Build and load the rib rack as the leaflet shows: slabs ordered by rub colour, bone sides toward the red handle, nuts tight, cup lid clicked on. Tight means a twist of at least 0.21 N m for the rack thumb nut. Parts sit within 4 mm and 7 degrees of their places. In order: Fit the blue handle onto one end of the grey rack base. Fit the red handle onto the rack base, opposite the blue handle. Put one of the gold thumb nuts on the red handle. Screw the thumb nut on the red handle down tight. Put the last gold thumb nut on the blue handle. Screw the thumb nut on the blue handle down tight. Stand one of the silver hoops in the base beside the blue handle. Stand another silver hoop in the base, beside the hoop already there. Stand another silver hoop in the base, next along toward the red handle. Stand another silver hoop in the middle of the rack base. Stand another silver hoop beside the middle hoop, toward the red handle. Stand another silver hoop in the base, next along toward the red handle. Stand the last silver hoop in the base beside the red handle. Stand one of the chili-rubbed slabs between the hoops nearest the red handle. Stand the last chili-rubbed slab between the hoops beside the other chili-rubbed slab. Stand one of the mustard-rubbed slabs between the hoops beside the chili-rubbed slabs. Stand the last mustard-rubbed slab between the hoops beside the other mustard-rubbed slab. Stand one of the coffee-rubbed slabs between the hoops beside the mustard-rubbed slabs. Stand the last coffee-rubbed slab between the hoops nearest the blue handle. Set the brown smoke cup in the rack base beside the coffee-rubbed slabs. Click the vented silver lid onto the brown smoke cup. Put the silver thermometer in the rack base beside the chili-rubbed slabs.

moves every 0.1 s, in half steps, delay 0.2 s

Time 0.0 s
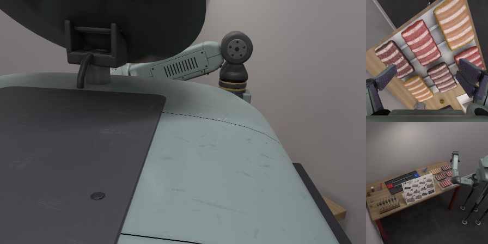C519 R530580437500600500400500505120e448556438

hold
R500494500
R500480500e500482500
R500464500e500464500
R500452500e500452500
R500448500e502450500
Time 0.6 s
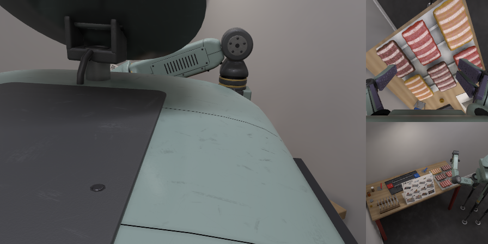C519 R530575437500600500400500505120e448552438

R500450500e502452500
R500458500e500456500
R500476500e496468501
hold
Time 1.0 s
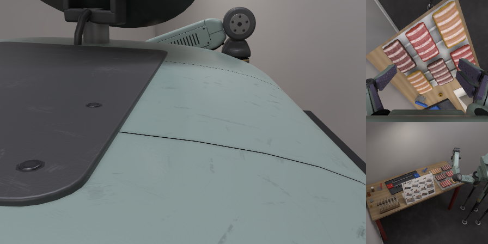C519 R530565437500600500400500505120e448542438

hold
hold
hold
hold
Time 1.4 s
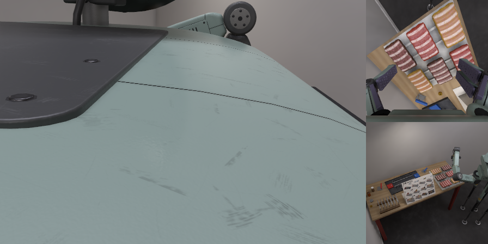C519 R530564437500600500400500505120e448540438

R491512537500474500491
R482526575500446500480
R477534597500430500500
R477538603500426500473
R475538605502424500500
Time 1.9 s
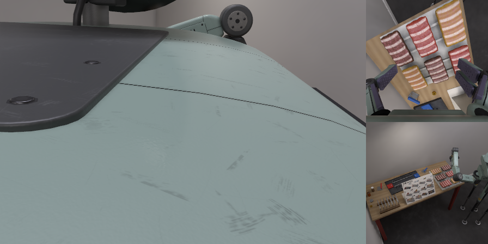C519 R528567447500600500402500480113e444541437

R474538608502422500478
R475536605502424500500
R475538605502424500486
R476538607502422500500
